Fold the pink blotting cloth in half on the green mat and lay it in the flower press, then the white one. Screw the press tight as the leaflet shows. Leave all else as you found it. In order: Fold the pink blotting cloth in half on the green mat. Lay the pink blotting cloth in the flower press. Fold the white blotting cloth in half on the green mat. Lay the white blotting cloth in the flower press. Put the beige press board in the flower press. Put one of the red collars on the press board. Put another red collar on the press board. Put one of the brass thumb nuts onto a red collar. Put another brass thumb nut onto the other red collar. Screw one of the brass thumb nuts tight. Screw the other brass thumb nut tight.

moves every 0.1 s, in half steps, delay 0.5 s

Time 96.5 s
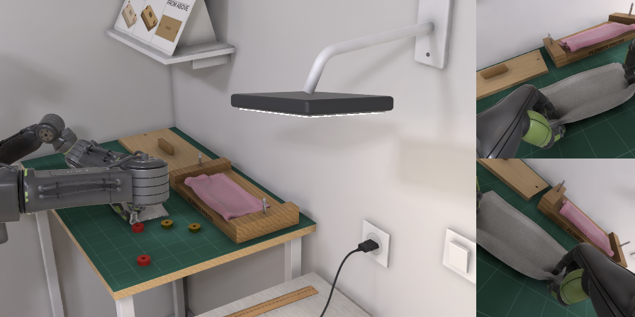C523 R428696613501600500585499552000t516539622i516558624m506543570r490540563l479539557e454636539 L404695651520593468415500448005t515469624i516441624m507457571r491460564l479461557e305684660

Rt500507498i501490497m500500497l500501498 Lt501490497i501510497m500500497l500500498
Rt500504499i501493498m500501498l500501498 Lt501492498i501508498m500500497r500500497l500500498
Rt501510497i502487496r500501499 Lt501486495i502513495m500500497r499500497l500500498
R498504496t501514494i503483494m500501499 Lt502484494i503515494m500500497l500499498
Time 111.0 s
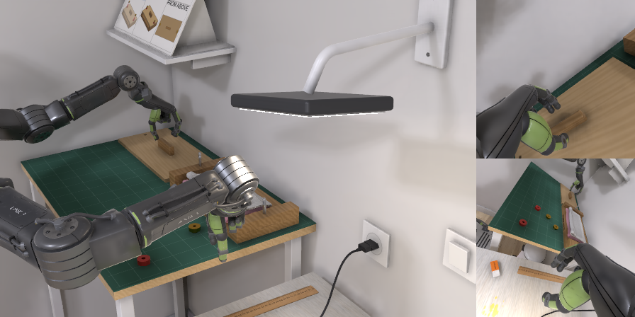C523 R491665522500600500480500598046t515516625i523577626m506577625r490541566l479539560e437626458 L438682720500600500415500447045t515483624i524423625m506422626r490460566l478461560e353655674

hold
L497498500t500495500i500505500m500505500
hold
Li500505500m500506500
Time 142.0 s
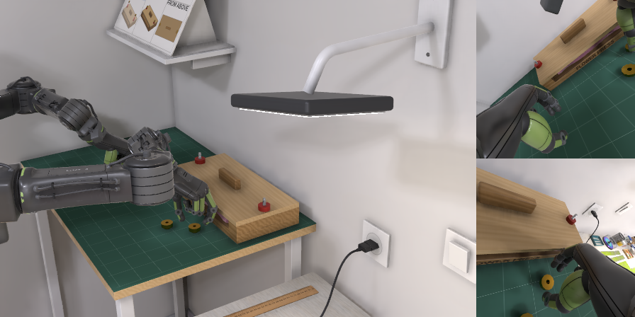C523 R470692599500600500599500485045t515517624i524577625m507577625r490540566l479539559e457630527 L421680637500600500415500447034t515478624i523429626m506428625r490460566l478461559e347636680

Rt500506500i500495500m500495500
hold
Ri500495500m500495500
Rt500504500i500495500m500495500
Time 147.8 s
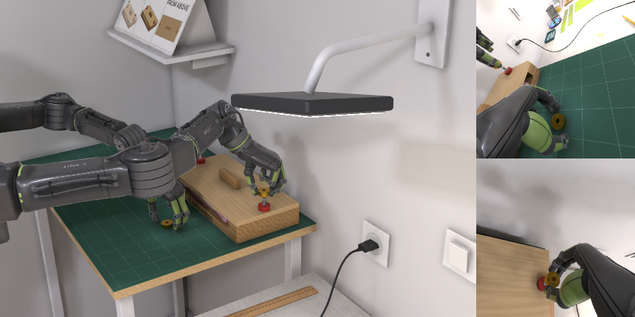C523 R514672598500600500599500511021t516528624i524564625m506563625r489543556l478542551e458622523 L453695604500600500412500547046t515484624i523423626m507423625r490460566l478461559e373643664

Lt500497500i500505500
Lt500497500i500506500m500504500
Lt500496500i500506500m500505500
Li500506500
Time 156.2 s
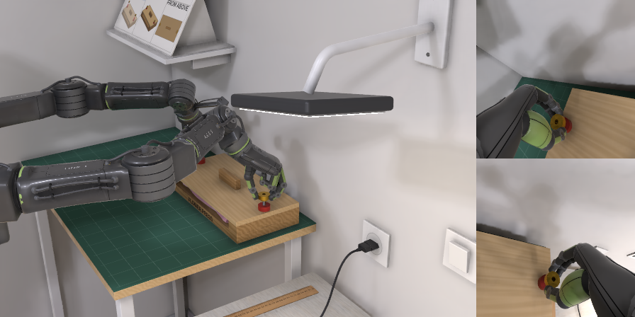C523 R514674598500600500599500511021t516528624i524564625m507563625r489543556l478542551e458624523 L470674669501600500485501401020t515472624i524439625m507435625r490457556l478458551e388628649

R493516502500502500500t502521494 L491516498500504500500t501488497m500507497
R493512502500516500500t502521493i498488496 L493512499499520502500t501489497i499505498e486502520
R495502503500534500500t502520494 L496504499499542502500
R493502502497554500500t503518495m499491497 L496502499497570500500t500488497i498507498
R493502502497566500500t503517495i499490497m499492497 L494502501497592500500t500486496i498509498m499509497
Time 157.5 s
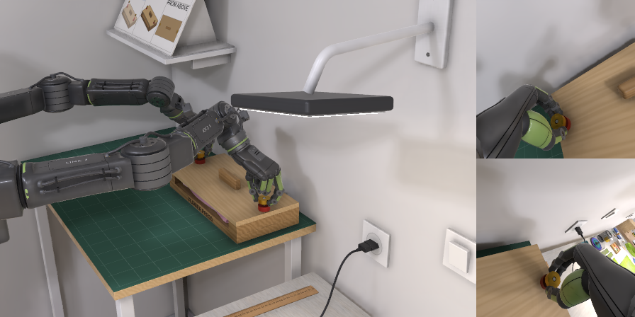C523 R513677598501600500591499459021t514528624i524565625m507565625r489543556l478542551e454625538 L469676669499600500411499454020t517472624i523438625m506436625r490457556l478458551e371632668

R497496497501394498500i500501500m500501500r500498507l500498504 L496500502500550500500t498488497i499506498m500506498
R500496497503404497500r500500504l501498503 L496500502500510500500t499496499i500502499m500502499
R500496500504414498500r500500504l501498503 L496498502500478500500t500501500i500499500m500499500
R499496502503420500500r500500502l501499503e500498500 L496498502500456500500t500503500i500496500m500496500e475494524
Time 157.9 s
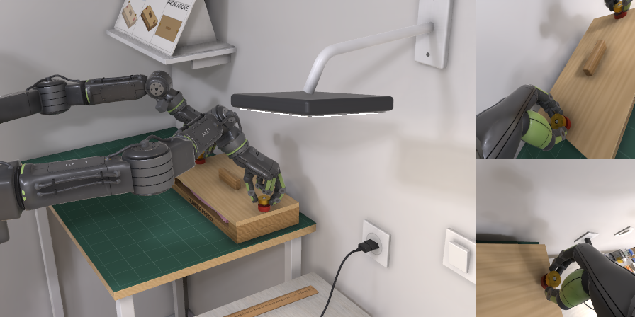C523 R513677598500600500600500502030t514524624i524569625m507570625r489543556l478542551e458625524 L469676669500600500401500514020t517472624i524438625m506436625r490457556l478458551e371634667

R497494500501422498500r500500502 L496498502500438500500t501504500i500495500m500495500
R500492500501420498500r500500502 L496496502500424500500
R497498500501426498500t500504500i500495500m500495500r500499502l500501502 L496496499500418500500t500501500m500498500e496502505
R497498500501438498500 L498496499500412500500e512518489
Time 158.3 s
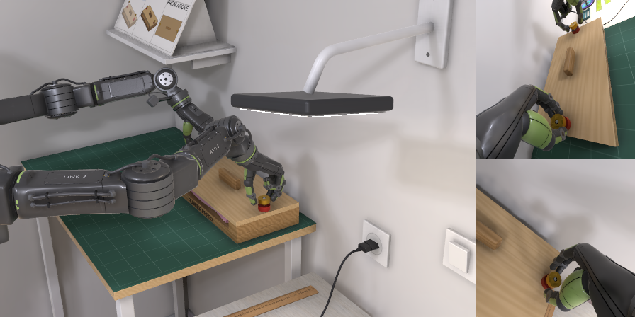C523 R513677598500600500573500568033t515522624i523571625m507571625r490541562l478539556e459630513 L469676669500600500407500536022t516473624i524438625m506435625r490457556l478458551e374635665

R497498497501458498500t500501500i500495500m500495500 L500498497500404500500i500497500r500500501l500500501
R496500499500498500500t500501500i500499500m500499500 L500496497502396501500r500502503
R497502497498538499500t500509498i500497499m500497498r500500499l501500499 L498494499502396501500t499500500r500502506l501502505
R495502496498562499500t502521494i499492497m499492496r500500497l501500497 L498496496503402500500m500499500r500501504l501501503
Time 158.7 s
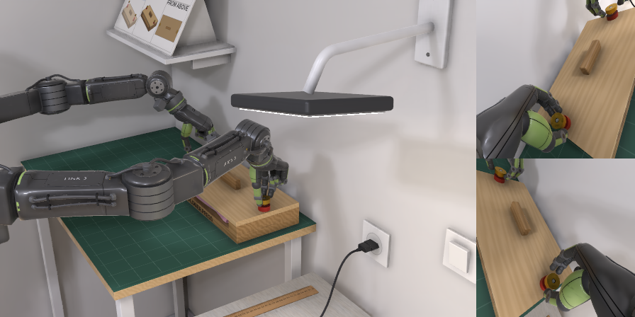C523 R513677598500600500525500597033t515522624i523570625m507571625r490541565l479538558e458631520 L469676669500600500400500491030t517477624i524432625m506430625r490457556l478458551e369633669

R494500498500574500500t503530490i498487496m499488495e505480447 L497498497502414501500r500500503l501502506e565484429
R494500501500576500500t504528490i498487495m499488495r500500497l501500497 L496498499502426501500t499496500i500505500m500504500r500500505l501501505
R495500503499578502500t505527490i498485495m500487495r500500497l501500497 L496496502500442500500
R495500503499578502500e499490507 L496500499500456500500t499496500i500505500
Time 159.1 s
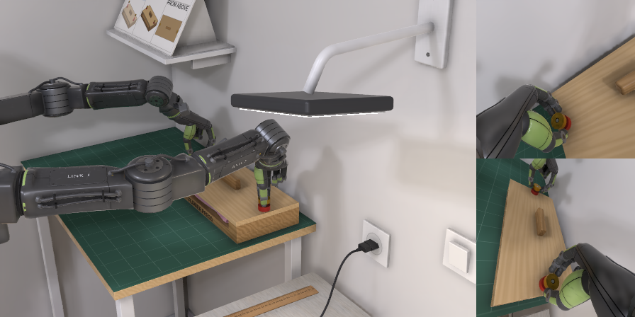C523 R513677598500600500510500600028t515523624i523565625m507566625r490540566l478539560e458632522 L469675669500600499430499428031t517477624i524430625m506430625r490459558l477458552e377633662

R496500502499584502500r500500497l500500498e499510523 L497498500500476500500t500496500i500504500m500499500
R494502501499596502500r500501497l500500498 L496498499500512500500t501493498i499504499m500503499
R494502501499608502500t507525491l500500498 L494500501500550500500t502482494i498509497m500509496r500500498l500500498
R495502503497612500500t506524492i498486496m499488496r500501498l500501498 L495500503500584500500t503476491i498513495m500514495r500500497
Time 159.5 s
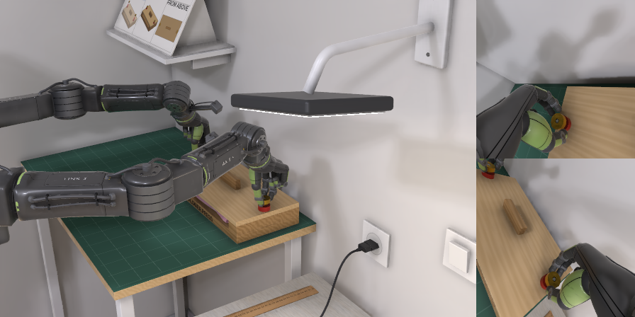C523 R513677598501600500553500585020t513529623i523564625m506564624r490540563l479539557e459628513 L469675669500600500478500402031t516476624i524430625m506430625r490459562l478461557e386631652

R495502503497604503500t506523493i498487496m499489496r500501498 L496498502497604500500t502475491i498514495l501500497e431512583
R493504502497584503500t506522493i498488496l500501499 L497498500497612500500t502473489i498514495m500512495r500500497
R494504501499550502500t504513497i498493498m500493498 L497498500498610499500t501473490r500500497l501499498
R494502501499506502500t501502500i500499500m500499500r500500501 L498498499498602499500l501500498e454506537
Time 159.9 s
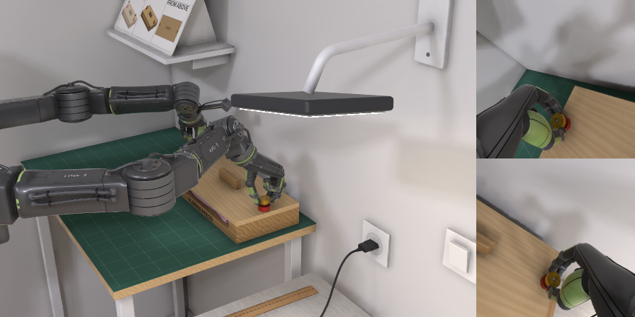C523 R513677598500600501596500529020t513529623i524564625m507564624r490540559l479539554e458626521 L469675669500600500488500401023t515472624i524434626m506433625r490459565l479461559e387631651

R494500501499470502500t500498500i500502500m500502500l500499501 L498498499498594499500r500499497l500500498
R494500501499444502500t500497500i500503500m500504500e515496447 L498498499498588499500e492504506
R496498499502428501500t500496500i500504500m500504500 L498498499498586499500t501475491i497512496m499511496r500499497l500500498
R496496499502416501500t500496500 L498498499498582499500t501476491l500499498
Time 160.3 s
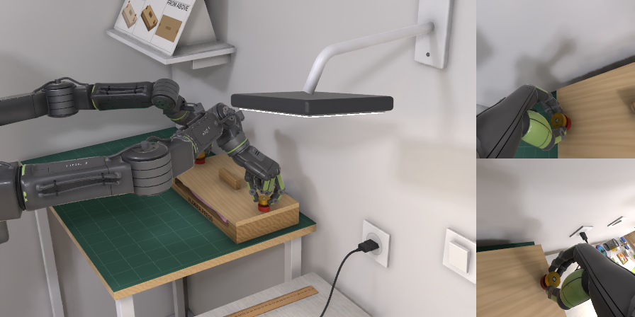C523 R513677598501600501595499468020t513529624i524564625m506564624r490541557l478540552e455626535 L469676669499600500431499427020t516471624i524436625m506435624r490459562l479461557e376633663

R497496497502406501500i500501500e508508428 L498498499498570499500
R497496497501398498500 L498498499498552499500t500484495i499508498m501507498
R500494497504404498500 L498498499501514498500t500495499i500502500m501502500l500501501
R498498499503414500500e503506481 L497498497501480498500t499501500i501499500m500498500r500500501
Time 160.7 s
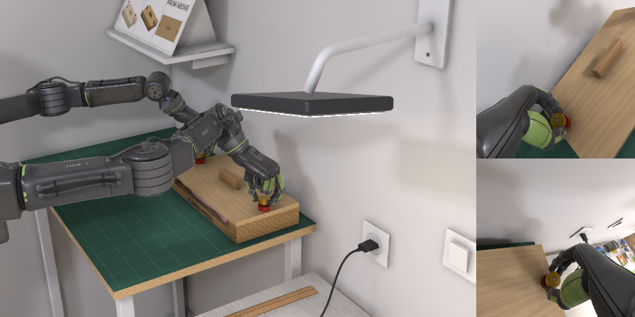C523 R513677598501600499599499489027t513526624i524568625m506568625r490541558l478540553e457626527 L469676669499600500400499497020t516471624i524436625m506435624r490459559l479461554e370635668

R500496500501420498500r500499501 L496498499500458500500t499502500i500497500m500496500
R500492500501420498500t501500500i500501500r500498503l501500503 L497498500500438500500t500503500i500496500m500495500
R498496499501418498500m500501500r500498503l501499503 L498498499502426501500m500497500
R498498499501426498500t502504500i500495500m500496500r500500507l501500506 L497498497502418501500i500499500m500500499e496510502
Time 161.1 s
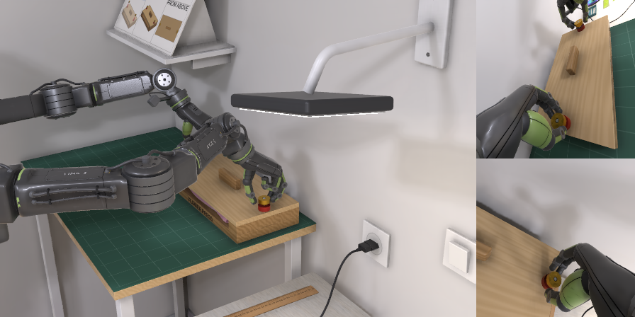C523 R513677598500600499588500547031t513523624i524569625m506570625r490541558l478539553e459627516 L469676669499600499408500539020t517471624i524435625m505436624r490458557l478460552e375635663

R498498499501440498500i500495500 L498498499500408500500t500502500m500501500r500500501l501500501
R496498499501460498500i500495500 L497498500500402500500i500499500m500500501r500501504l501501502
R496498499500502500500t500499500i500499500 L497496500503396500500t499501500m501498501r500501504l501501503
R496498499498540499500t500508498i499497499m500498499r500500499 L497496497503394500500r500500504l500500502
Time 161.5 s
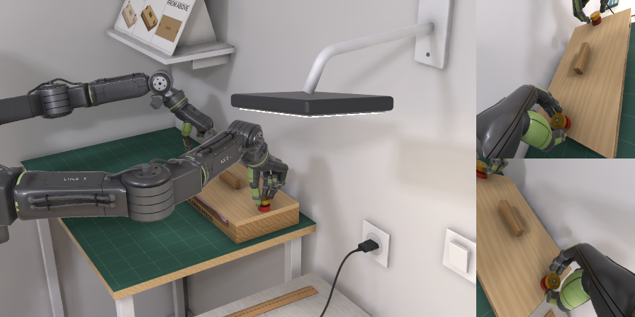C523 R513677598500600499545500589031t513523624i524569625m506570625r490540559l478539553e459630515 L469676669500600500401500512027t516474624i524432625m506432624r490459558l478461553e370635668

R495500496498566499500t501519495i498492497m500493497r500500497l500500498e508488434 L498496496502404501500r500499503l500500502
R494498498500576500500t503529490i498487495m500488495 L497496497502414501500i500499500r500500502l500500502
R494498501500580503500t504528490i498486495r500500497l501500497 L496498499502426501500t500496500i500504500m500504500r500501503l500500503
R496498502500580503500i498484495m499487495r500500497e501486493 L496500499500442500500
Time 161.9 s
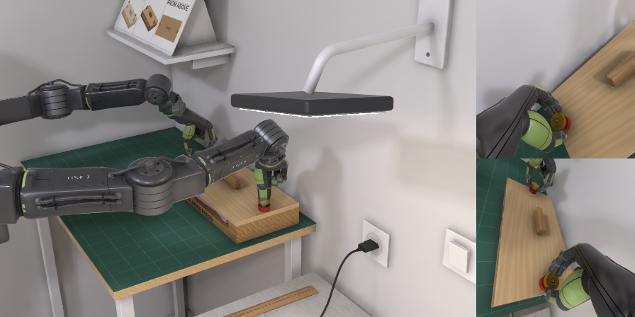C523 R513677598500600500503500600026t516524624i524565625m506566625r490540566l479539559e458632525 L469676669500600499419499442031t516477624i524431625m506431625r490459560l479461555e374635665

R496498502499580502500t506526491m499487495r500500497l501500498e501504511 L496500502500454500500t500496500i500504500m500504500
R496500502497590500500r500500497l500500498 L496498502500484500500t499496500i500504500m500505500
R494500501497604500500r500500497l500500498e497522557 L494498501500524500500t500495499i499502499m500502499e485500527
R494500501497610500500t506525491i498486495m500489496l500500498 L493498502500562500500t501485496i498507498m499507497r500499498l501499498
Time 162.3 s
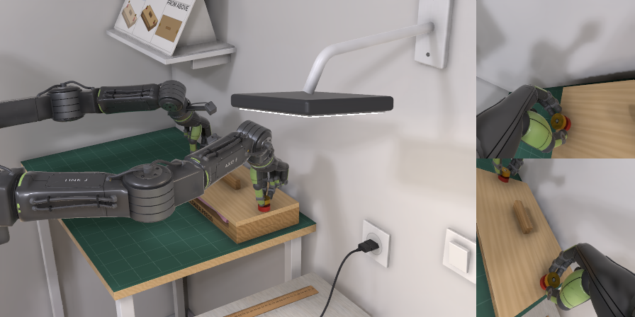C523 R513677598501600499542500591021t513528623i523564625m506565624r490540564l479539558e459629515 L469675669500600500467500406032t515477624i524430625m506429625r490459564l479462557e384634655

R496502502499612502500t506523492r500501498l500501498 L494500501497592500500t502476491i498511496m499511495r500500497
R494502501499598502500t505522493i498487496m500490497l500501498 L494500501497608500500t502472489i498512496m499512495l501499497
R494502501499578502500t505520494i497488497m500492497 L494498501498614499500i498513496m500513495r500500497e435512568
R494502501497536503500t502510498i499494499m500496499 L496498502498608499500t500473490i498514496m500514495r500500497l500500498
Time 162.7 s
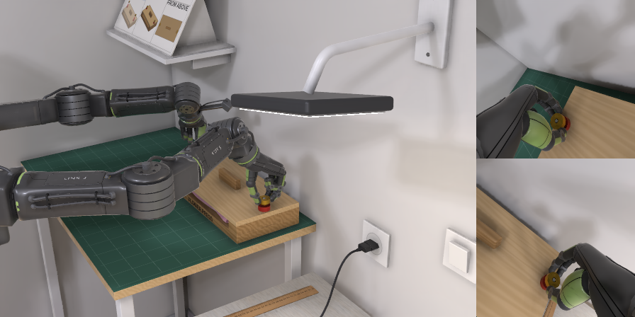C523 R513677598500600500591500542020t513528623i524564625m505564624r491540560l479539555e458629518 L470675669500600500495500400024t515473624i524434625m506433626r490460566l478461559e389632647

R494502501499492502500t500499500i500500499m500500499r500499501l500499501 L496498502498600499500r500500497l500500498e460504532
R496502499499458502500t500497500i501502500m500502500 L497498500498596499500r500500497l500500498
R494502498499434502500t500496500i500504500m500504500e517500439 L499498502498592499500t499475491i499512496m500512495l500499498
R496500499500420500500t500496500i500503500 L499498502498588499500t499477492i499511497m500511496r500499497l500499498
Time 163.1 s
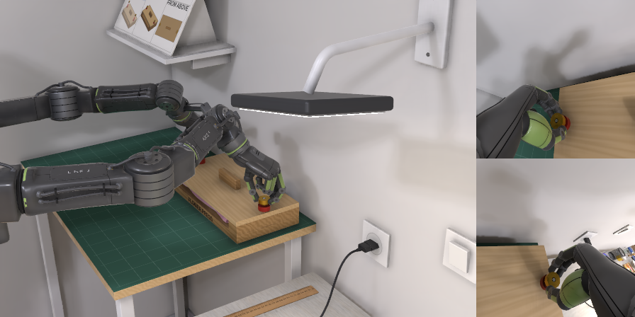C523 R513676598501600501595499470020t514528623i525564625m506564624r491540558l479540552e455630536 L469676669499600500434499425020t517470623i523435625m505434624r490460563l479460557e375635664

R496496499502410501500 L499498502500578497500t499479493i499510497m500510496l500499498
R498496499502402501500 L499498502500566497500t499480493i498509497l500499498
R498496499503402500500e504506449 L499498502498536499500t499489497i499504499m500505498l500500499
R498496499503408500500 L499498502500496500500t500499500i500500499m499500500r500501501l500501501
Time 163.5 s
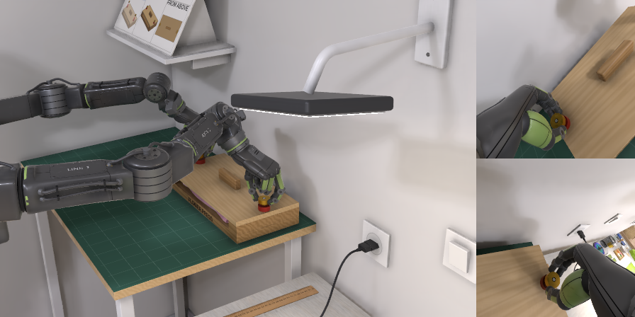C523 R513677598501600500598499480025t514526624i525566625m505566624r491540559l479539553e457630530 L469676669499600500401499488020t516471624i523436625m506435625r490460560l479460554e370636668

R498496499501416498500 L499498502500468500500t500502500i500498500m500498500l500500501
R498496499501418498500i500501500r500500502l500500502 L499498502501446498500t500503500i500495500m500496500r500500501l500500501
R499494502501416498500t501500500i499501500m500501500 L497500500501428498500t500503499m500495500
R498496499501418498500t502504501i499496501m501496501r499501507l500500506 L497498497500418500500i500497500m500497500e488514508
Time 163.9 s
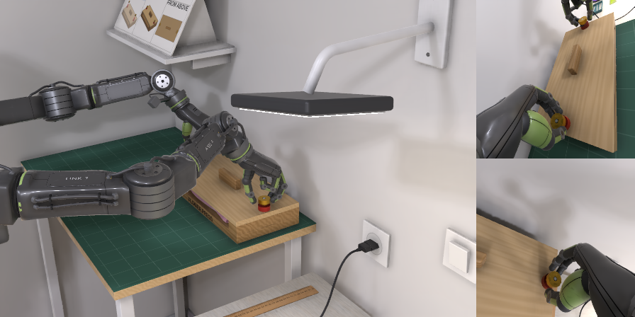C523 R513677598500600499592501538031t513523624i525569625m505569625r491540559l479539553e458632518 L469676669499600500407499536020t516471624i524436625m506435625r491459557l478459552e375637664

R497498500501432498500 L497496497500410500500t500502500r500500502l501501502
R497498500501446498500i500495500 L497498497500404500500i500498500r500500504l501501504
R496496499501484498500t500502499i500498499m500499499 L498496499501396498500l500500503
R496498499500528500500t500511497i499495498m500496498r500500499l501500499e505502465 L498496499500394500500t499500500m500499500l500500503
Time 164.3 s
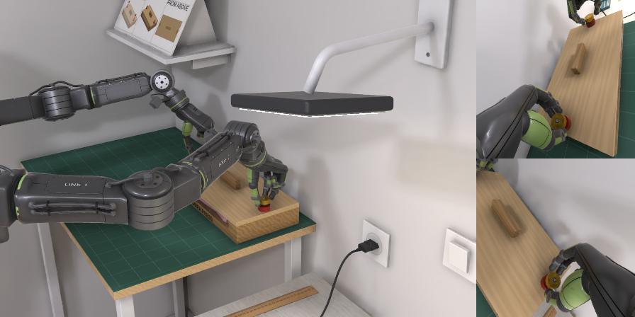C523 R513677598500600499551501586031t513523624i525569625m505569625r491539559l479539553e458634514 L469676669499600500402499519026t516474624i524434625m506433625r491460558l478459553e372637666

R497500495498558499500t501522494i498491497m499492496r500500497l501500497 L500496497502398501500r499500502
R495498496500574500500t503530490i498487496m499488495 L498496496502408501500l500500502
R496498499500582500500i498487495m499487494r500500497 L496498499502420501500t500496501i500503501m500504501r500500503l500501502
R496498502499582502500t504528489i498484495m500485494r500500497l501500498 L494498501502436501500r500500503
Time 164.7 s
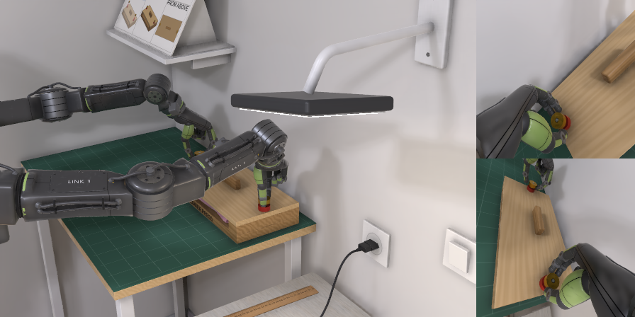C523 R513677598500600500504500600026t516524625i524565626m506566626r490540566l478539559e457634527 L469676669499600500410499456031t516477624i524431625m506430625r491460560l479460555e371638667

R496498502499584502500t504527490l501501498e498510506 L496498499502450501500t500496500i500504500m500504500
R497498500499590502500t503526491i498486496m500486495r500500497l500500498e497522529 L496498499500464500500i500503500
R496500499499598502500t503523492i498487496m499487495l500500498 Lt500491498i499505499m500505498r500500499
R494500501499606502500t503519494i498490497m499490497r500501497l500500498 L494498501500496500500t501483495i499508498m500509497r500500497l501499498
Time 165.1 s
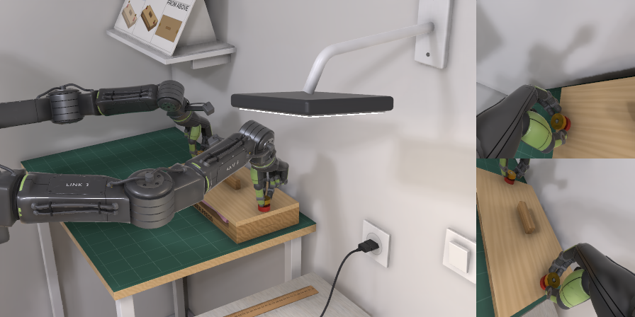C523 R513677598500600500544500590020t515529624i524563625m506565625r490540563l479539557e458633514 L469676669500600500469500405032t515477624i524430625m506429625r490460564l478460558e386635652

R494502501499610502500t503516495i498491497m500492497l500501498 Lt502478493i498511497m500512496
R494502501499604502500t503514496i498492497r500501498l500501498 Lt502478493r500500497l501499497
R494502501497582503500t502513497i498493498r500501498 Lt502478493i498511497m500512496r500500497
R494502501497556503500t502513497l500501499 Ll500500498
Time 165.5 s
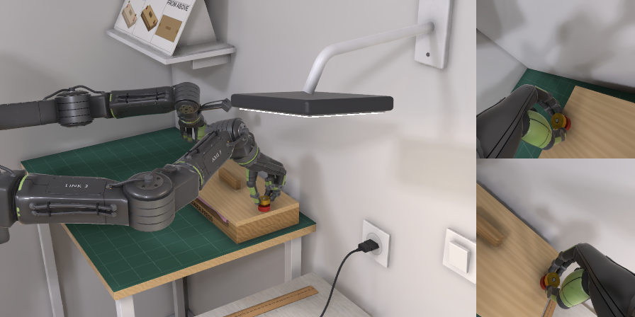C523 R513677598500600500589500546020t515528624i524563625m506565625r490540560l479540554e458634518 L469676669500600500503500400025t515473624i524433626m506432626r490460566l478461559e392633642

R493502499499528502500t503516495i498491497r500501499l500501499 Lr500500497l500500498
Rm500492497r499501499 Lt502479493i499510497m500511496l500500498
R493502499500502503500t503517495m500491497 Lt502480493i499509497m500510496r500499497l500499498
Rt502519494i498489496m500490496r500501500 Lt502481494r500499497l500499498
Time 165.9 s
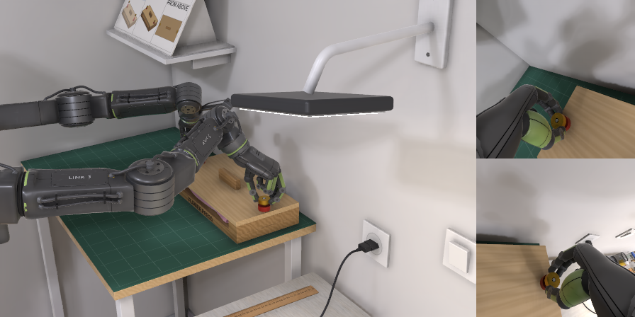C523 R514676598501600501598499480021t515528624i524563625m506565625r490541558l478541552e456634531 L469676669500600500503500400021t515470624i524435625m506434625r490460563l479460557e392633642

Rt502522493i498488496m500489496r500501500 Lt502482494i498508497l500499498
Ri498487496 Lr500499498l500499498
Rt502523492m500488495 Li498508498
Lt502480494i498509498
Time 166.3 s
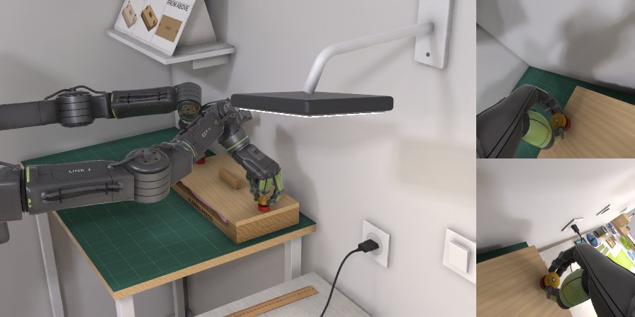C523 R514676598501600500590499456021t515528624i524563625m506565625r490542556l478542551e454633540 L469676669500600500503500400021t515471624i524435625m506434625r490460560l479460554e392633642

Rt502522493m499489496 L493496499t502478493m499511496r499499499
Li498510497
Rt502520494i498488496 Lt502479493
Lt501481494m500510496
Rt502516495i498491497m500492497
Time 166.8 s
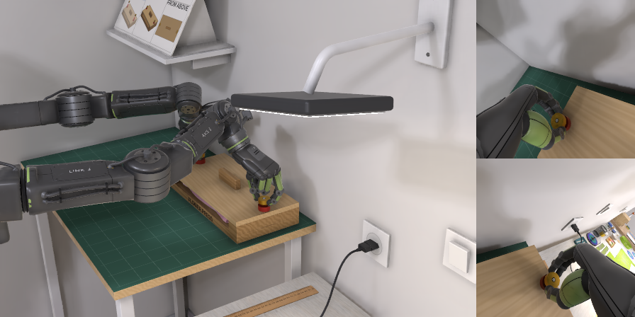C523 R513676598501600500589499455020t515528624i524563625m507564625r490543556l478542551e453633540 L469676669500600500503500400021t515471624i524435625m506434625r490458557l478458551e392633642

R493502502500480500500t501507499i499496499m500497499 L494498501500518500500t501482494i499509497
R493500502500456500500t500499500i500501500m500501500 L494498501500542500500e469508553
R494500501500428503500t500497500i500503500m500503500 L494498501498572499500m501509496
R496500502500404503500t499495500i500504500m500504500e517508410 L494498501497596500500
R496498499501392498500i500504500m500503500 L494498501497608500500t500480493m500510496
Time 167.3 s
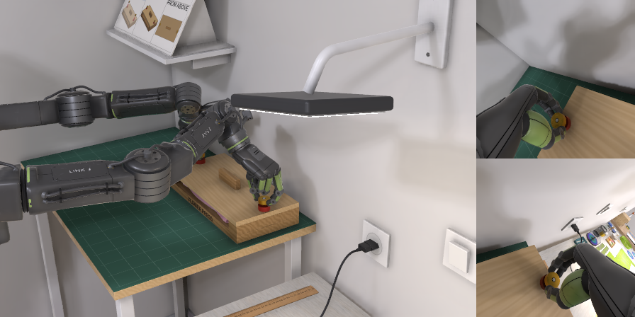C523 R513676598501600500589499455020t515528624i525563625m505564625r490543556l478542551e453633540 L469676669500600500503500400021t515470624i524435625m505434625r490457556l478458551e392633642

R497494497501388498500 L496500499498612499500t499479493i498510497
R497494497503396500500i500503500r500498503l501498504e504500449 L496498499498604499500e451512543
R498494499503406500500i499502500m501501500r500497504l500499503 L497498500498596499500t499479493m500511496e466496529
R498494499503414500500r500498506l501497504 L497498500498588499500i498511497
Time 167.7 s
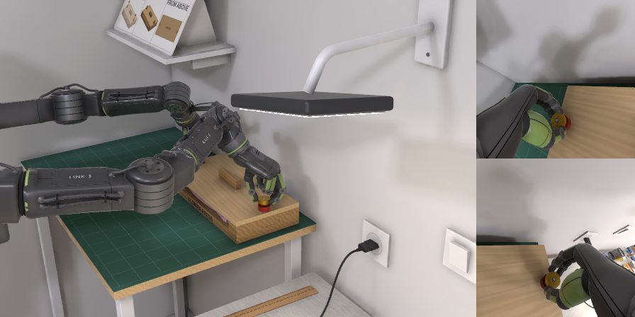C523 R513677598500600500600500493025t516526624i525565625m505567625r490543556l478542551e456634531 L469676669500600500465500406021t516470624i524435625m506434625r490457556l478458551e385635653

R498496499503416500500m501501500l501499504 L497498500498586499500
R500496500501416498500r500500503l501499504 L498498499497584497500
R500496500503422497500t500505500i500496500m500496500r500500504l500500504 L498498499497578497500
R497496500503434497500 L498498499498566499500
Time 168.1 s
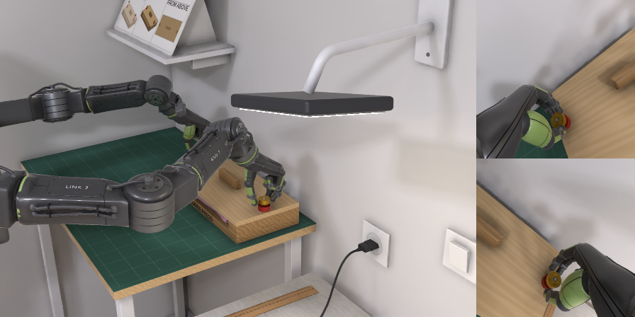C523 R513677598500600499571501571032t515522624i524570625m505570625r490541559l478540553e458635514 L469676669499600500406499465020t516470624i524435625m505434625r490457556l478458551e370638668

Ri500496500m500495500 Lt500490497i499505499m500505498
R497498497500510500500t499500500m500498500r500500501 L498498496500488500500t500499500i499500500m500500501
R497500497497550500500t500508498i500498499m500498499r500500499l501500499 L497498497503450500500t500502500i500498500m500497500
R494500498499572502500t501519495i499493498m500494497r500500497l501501498e507504441 L496498499503430500500t501503500i500495500m500495500
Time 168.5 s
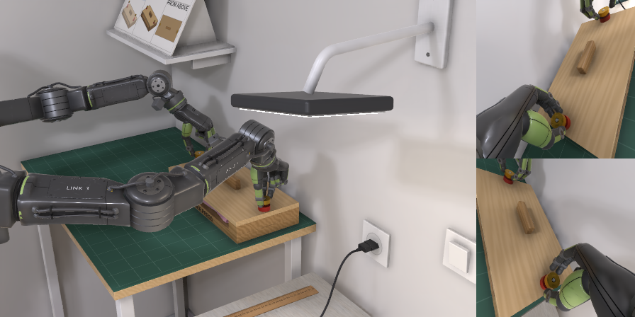C523 R513677598500600499525501597033t515522624i524570625m506570625r490540563l479539557e458636518 L469676669500600500402500518020t515470624i525435625m506434625r490457556l478458551e371638667

R496498499500582500500t503528490i498488496m499489495l501500497 L496500499500420500500t501503500i500495500
R496498499500584500500t503528489i498488496m499486494r500500497e502502478 L498498499500414500500i500497500
R497498500500586500500t503527490i498487496m499484494r500500497l501500498e498524506 L498496499500412500500t500503500r500502502l500501501
R500498500499594502500l501501498e494528532 L500496500500408500500r500502506l501502505
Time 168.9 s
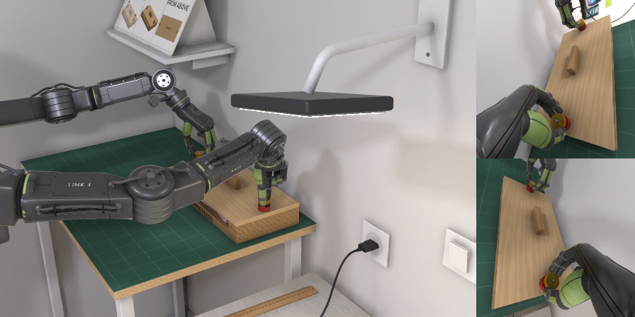C523 R513677598500600499520501598025t515525624i524566625m506566625r490540566l478539559e458637521 L469676669500600500403500523024t514472624i524434625m506433626r490457556l478458551e372638666

R500498500499604502500r500500497l501501498 L498498499500398500500i499500500r500500505l500501503
R498500499499610502500t503526490m500486494l500500498 L498496499503390500500m501500500r500500503l501502505
R498500499499612502500t502524492i499489497m500487495r500501497l500500498 L498498499503388500500r500500502l501501504
R497500500499604502500t502523492i499490497l500500498 L497496497502396501500t500495500i500505500m501505500r500501505l501501505
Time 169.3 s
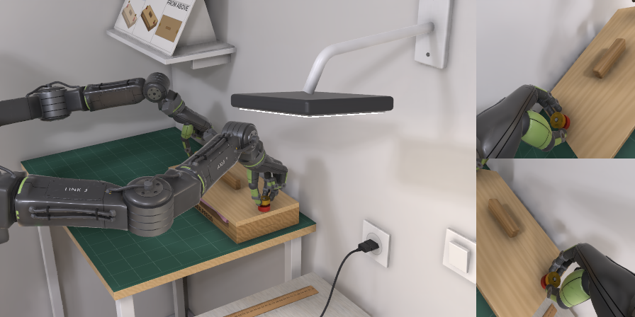C523 R513677598500600500566500575020t515530623i523564624m506566624r490540562l479539557e458636514 L469676669499600500404499471030t515475624i524430625m506429625r490458556l478458551e369638668

R497500500497584500500t501522492m500488495r500501498l500501498 L497498497502416501500m500505500
R496500499497548500500t501513496i499494498m500493497l500500499 L496498499500452500500i500505500m500505500l500500501
R496500499500500500500t501502500i500499500m500499500r500500501l500500501 L494500498500502500500t500499500i500501500m500501500
R496500499500452500500t501498500i500502500m500501500r500499501 L496500499499548502500t501491498i499504499m500504498r500500499l500500499
